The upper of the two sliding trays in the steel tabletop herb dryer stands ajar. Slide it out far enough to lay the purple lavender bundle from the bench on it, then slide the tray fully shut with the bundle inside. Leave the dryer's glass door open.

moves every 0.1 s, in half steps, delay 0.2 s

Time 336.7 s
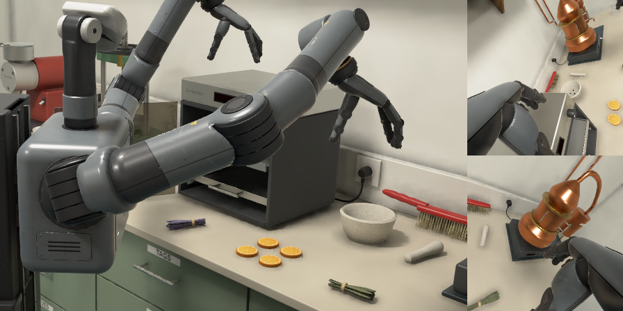C516 R569586587500600501600500503096t517487622i529606624m506607625r482607621e509566508 L503564699500600500400500498096t517513622i529394623m506393625r482393621e433593697

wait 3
Re502496498 Le498500502
hold
Re502492494 Le498500502
R500502498e502490492 L500502498e496500502
Re502486492 Le496500502
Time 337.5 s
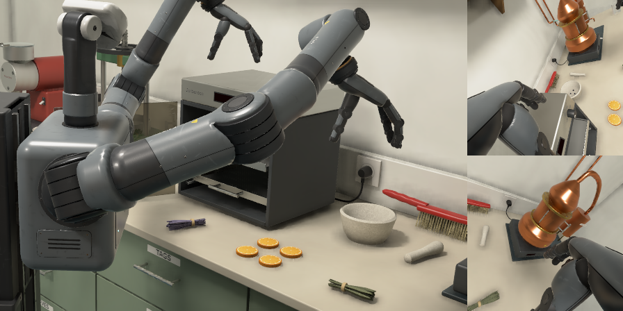C516 R569586587500600501600500503096t517487622i529606624m506607625r482607621e509565508 L503564699500600500400500498096t517513622i529394623m506393625r482393621e433593697

Re502486492 Le496500502
Re504484492 Le494498502
R498502500e504484492 Le494498502
Re504482492 Le494498500
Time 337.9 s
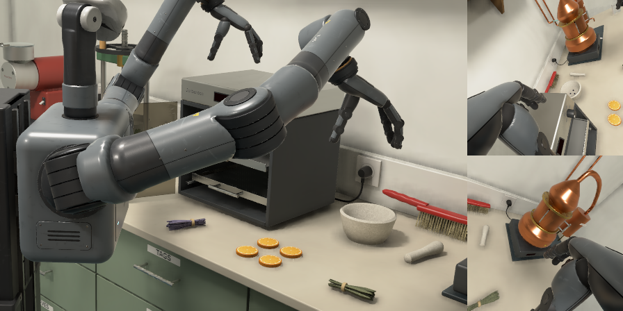C516 R570586587500600501600499503096t517487622i529606624m506607625r482607621e510562506 L504564699500600500400500498096t517513622i529394623m506393625r482393621e432592697

Re504480492 Le492498500
Re504478492 Le490496499
Re504478492 Le490496497
Re504476492 Le490494497
